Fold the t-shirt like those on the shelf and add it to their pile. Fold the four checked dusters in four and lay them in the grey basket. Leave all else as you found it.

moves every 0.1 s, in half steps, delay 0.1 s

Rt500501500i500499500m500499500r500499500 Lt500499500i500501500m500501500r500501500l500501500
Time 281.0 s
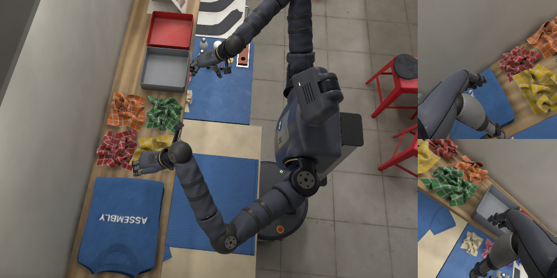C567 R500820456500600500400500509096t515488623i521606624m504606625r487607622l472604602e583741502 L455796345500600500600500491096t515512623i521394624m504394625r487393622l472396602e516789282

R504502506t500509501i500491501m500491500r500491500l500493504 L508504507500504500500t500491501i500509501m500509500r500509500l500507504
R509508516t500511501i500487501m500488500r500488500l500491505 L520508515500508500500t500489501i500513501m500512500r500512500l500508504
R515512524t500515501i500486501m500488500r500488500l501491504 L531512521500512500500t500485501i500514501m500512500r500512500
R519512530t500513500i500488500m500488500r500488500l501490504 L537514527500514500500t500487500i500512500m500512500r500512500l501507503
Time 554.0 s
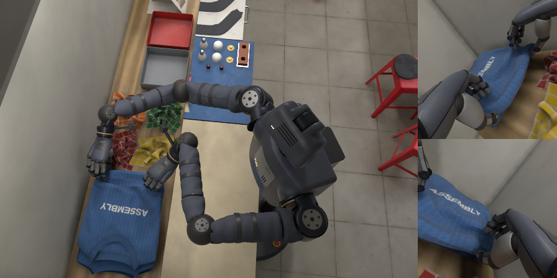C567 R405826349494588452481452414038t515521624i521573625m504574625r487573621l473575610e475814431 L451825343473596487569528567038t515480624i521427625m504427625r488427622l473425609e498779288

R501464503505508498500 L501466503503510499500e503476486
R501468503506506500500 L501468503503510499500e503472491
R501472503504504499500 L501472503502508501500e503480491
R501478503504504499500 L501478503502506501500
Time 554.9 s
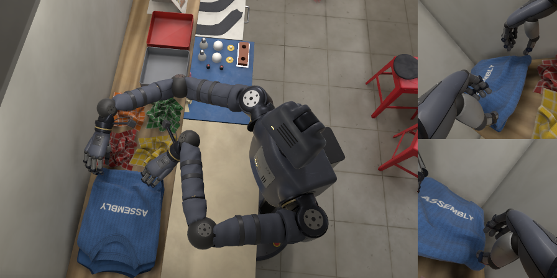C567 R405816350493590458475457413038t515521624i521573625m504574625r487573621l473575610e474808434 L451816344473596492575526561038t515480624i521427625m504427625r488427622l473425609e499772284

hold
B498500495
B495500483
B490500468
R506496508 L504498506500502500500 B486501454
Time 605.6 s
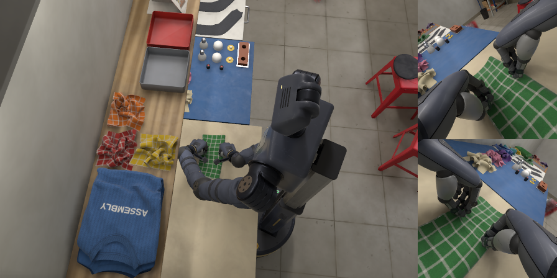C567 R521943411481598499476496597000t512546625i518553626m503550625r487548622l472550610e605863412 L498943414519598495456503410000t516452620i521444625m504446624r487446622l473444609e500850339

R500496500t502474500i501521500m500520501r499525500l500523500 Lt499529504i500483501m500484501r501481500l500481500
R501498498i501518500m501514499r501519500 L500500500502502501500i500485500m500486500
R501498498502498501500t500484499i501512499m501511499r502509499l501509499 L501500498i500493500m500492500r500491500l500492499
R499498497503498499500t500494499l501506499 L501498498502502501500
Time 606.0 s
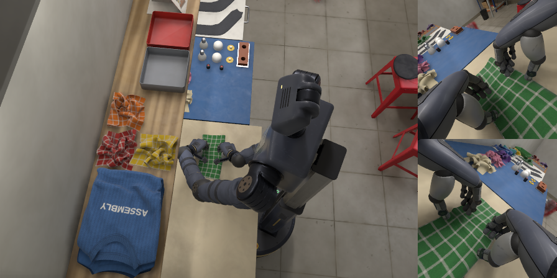C567 R521942411481598499476496597033t515522625i520572626m504569625r487573622l472573610e605863412 L498942414518598495455504411038t515479625i521426625m504428625r488427622l472425609e499850338

R499500497503498499500l501504499 L499498496
R499500496503498499500t500499500r500501500 L499500496503502499500
R499500496504496499500 L499500496504502499500
R499500496 L499500496
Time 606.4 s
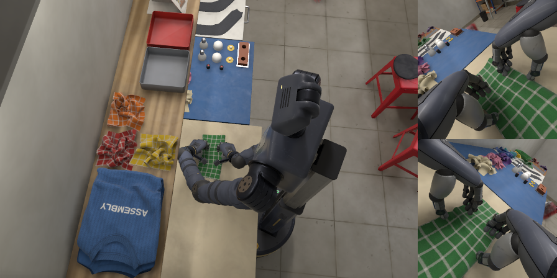C567 R521942410482598501474494596042t515519624i521575625m504576625r488575621l473578609e605863412 L498942413518598497454506411042t515482625i521425625m504425625r487424622l472422609e499850336

R499500496503498499500 L499500496504500501500
R499498497503498499500 L501500496504502501500
R499498497503498499500 L499500496
R501500498503498499500 L499498496503502499500
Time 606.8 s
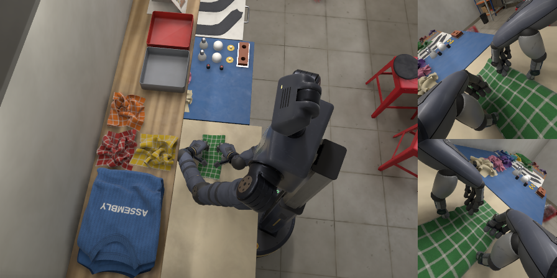C567 R521942410482598503472492596042t515518624i521575625m504576625r488576621l473578609e604863411 L498942412517598499453508412042t515482625i521425625m504425625r487424622l472422609e499850335

R501500498
hold
hold
hold
R496502501 L500502500499500502500
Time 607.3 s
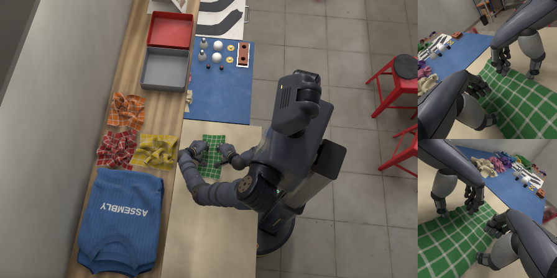C567 R521942409483598504472492596042t515518624i521575625m504576625r488576621l473578609e604863411 L498942412518598500453509412042t515482625i521425625m504425625r487424622l472422609e499851334

R493504502498500499500 L500504500497500503500
R493504502496500499500 L499504502
R495504502496500499500 L499504502497500501500
R497504501 L500504500
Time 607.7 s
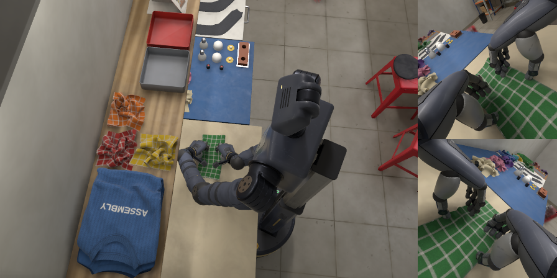C567 R519943410483599502471493596042t515518624i521575625m504576625r488576621l473578609e603863411 L498943412517599498452507412042t515482625i521425625m504425625r487424622l472422609e499850335

R500506500 L500506500
R500508500 L500508500
R500508500 L502508501
R500508500 L500508500
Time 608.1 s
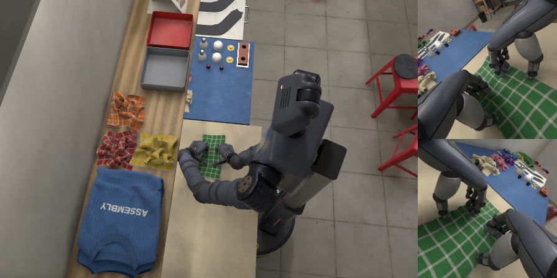C567 R519944410483599501472494596042t515518624i521575625m504576625r488576621l473578609e602863411 L498944412516599498452506412042t515482625i521425625m504425625r487424622l472422609e500850336

R500508500 L500508500
R500506500 L500508500
R500506500 L501508498
R500506500
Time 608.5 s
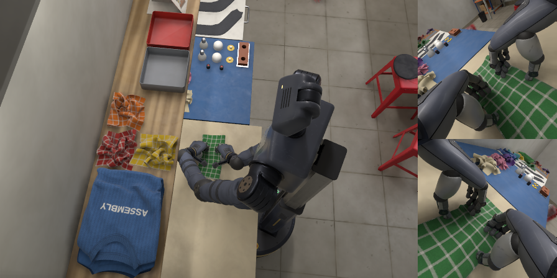C567 R519945410483599501471494596042t515519624i521575625m504576625r488576621l473578609e602863411 L498945412516599498453506412043t515482625i521425625m504425625r487424622l472422609e500850338

Lt500499500
Rt500499501 L501508498
hold
Rt501501501i500498501m500498501r500498500l500498500 Lr500503500l500503500
Rt501507499i500496500m500498500r500495500l500495500 Lt500492499i500504500m500501500r500506500l500506500
Rt502515497i500492499m500496499r500494500l500494500 Lt500485497i500507499m500503499
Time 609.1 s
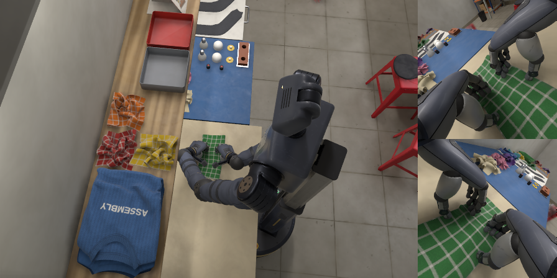C567 R519945409483599501471494596040t514520624i521575626m504575625r488575621l473577609e602863411 L498945412516599497453505412042t516482624i521425625m504425625r487425622l472424609e500850338

Rt502523494i499488497m500494498r500495500l500494500 Lt501477495i500511498m500506499
R501504503504500501500m500494499r500496500 L503506499503500497500t501481496i500510498m500506499r500503500l500503500
Ri500493499m500494500r500496500l500496500 L501504498t501487497i499508498m500506499r500504500l500503500
R503502499502500501500i500496500m500495500r500496500l500496500 Lt500493498i499506499m500506499r500504500l500505500
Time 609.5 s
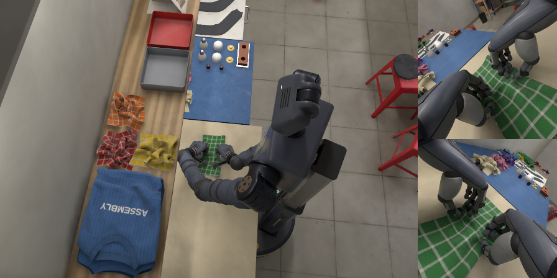C567 R519946410483598502471493596010t517541619i520563623m504569624r488568621l472570609e601863411 L498946413517599499452507412013t517461620i521436624m504430624r487431621l472429609e501851338

R501502498503500499500t500501501r500496500l500496500 L499502496503498499500t500497500m500506500r500505500l500505500
R501502498503500499500i500497500m500496500r500496500l500496500 Lt499500501l500505500
R501502498502500501500t499499502i500498500l500497500 L497502497503500499500t499502501m500503500r500504500
R500502500502500501500t499500501i500498500m500496500r500497500l500497500 Lt499502501i501501500r500504500l501504500
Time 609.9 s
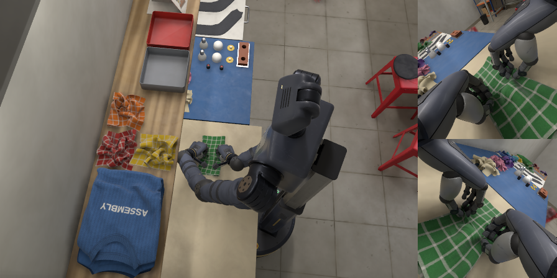C567 R519946410483598504471491595006t517542620i521560624m504566624r488564621l472566609e601863410 L498946412518598501453509412005t517457620i520440623m504436624r487436622l472435609e501851338

R500502500502500501500r500497500l500497500 L498502499503500499500t499503501i501501501m500502500r500504500
R501502498504500501500t500502500i500497500m500496500r500497500 Lt500500501
R501502498504500501500t500503499i500496499l500498500 L497502497503500499500t500493498i500505499m500503500l500501500
Rt500505498i500495498m500496499r500498500l500498500 L497502497503500499500t501491497i499506498m500504499r500502500l500502500
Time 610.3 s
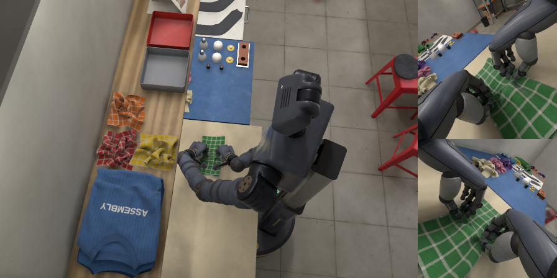C567 R519946410482598506471488595004t517542621i521559624m504563624r488560621l472562609e601863410 L498946412519598503453511413005t516459621i521441624m504438624r487439622l473438609e502851338

R500502500502500501500t500508497i500494498m500495499r500498500l500498500 L499502497503500499500t501491497i499507498m500504499r500503500
R502502501504500501500 L498502499503500499500m500504499l500502500
R502502501504500501500t500508497i500494498 Lt501491497i500508498r500503500
Rt500509497i499493498m500497499r500499500l500499500 L498502499501498498500t501490496m500504499l500502500
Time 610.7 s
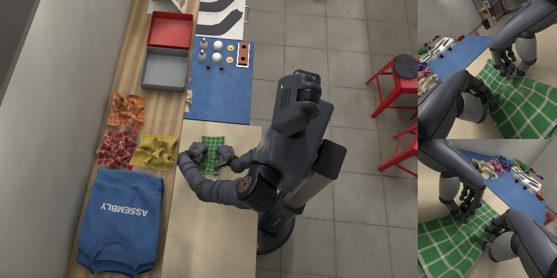C567 R519946410481598509471486595000t517544620i521559624m504560624r488558621l472560609e600863410 L498946412520598505453514413002t516457621i521441624m504440624r488441622l473440609e502851338

Ri499492498r500499500 Li500509497r500503500
R500502500m500496499l500499500 Lt501489496m500504499l500502500
Rt500509496i500491497r500498500l500498500
Rt501510496 Lm500504499
Ri500491497m500496499 Li499510497r500502499l500501500
Lt501488495m500505498
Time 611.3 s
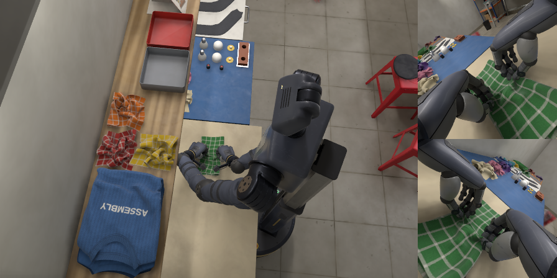C567 R519946410481598509471485595000t517544621i521559624m504560624r488556621l472558609e600863409 L498945412521598505453515413001t517457622i521441625m504441625r487444622l473443609e502851338

Rm500495499
Rt500511496i499490497r500499500 Lr500502500l500501500
Rl500499500
hold
R502502501t501512495i500489496m500495498r500499500l500498500 L496502499i500511496
R502496501 L496496499
R502488501 L496490499
R502482501m501495498 L498482499e484496478
